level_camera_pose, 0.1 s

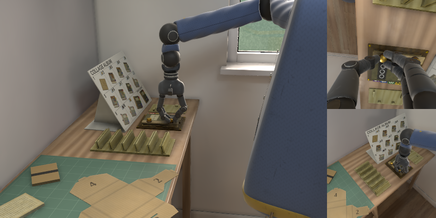R 23 607 1523, 0 100 1, -99 0 13, 7, tips 0 -15 176, 15 14 178, -15 16 177. Base. Camera 654, -1 35 94, 100 2 0
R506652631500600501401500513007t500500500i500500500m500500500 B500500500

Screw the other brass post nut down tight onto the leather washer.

R506652630500600501414500552000t500512495i500491496m500491497
